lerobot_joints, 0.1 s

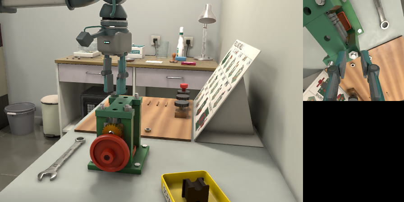R joints -8 94 125 125 0 -95 124, 750 97 170, 0 0 -100, -90 43 0, 27. Torso joints 653. Base. Camera 931 -569 336, -13 95 -28, 99 14 3
{"j1.pos": -8.0, "j2.pos": 94.5, "j3.pos": 124.6, "j4.pos": 124.6, "j5.pos": -0.2, "j6.pos": -94.5, "j7.pos": 123.8, "grip.pos": 28, "t1.pos": 652.6, "forward.pos": 0.0, "left.pos": 0.0, "turn_left.pos": 0.0}

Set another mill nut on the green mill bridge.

{"j1.pos": -9.0, "j2.pos": 96.4, "j3.pos": 125.9, "j4.pos": 125.9, "j5.pos": -0.2, "j6.pos": -96.4, "j7.pos": 112.7, "grip.pos": 28, "t1.pos": 652.6, "forward.pos": 0.0, "left.pos": 0.0, "turn_left.pos": 0.0}
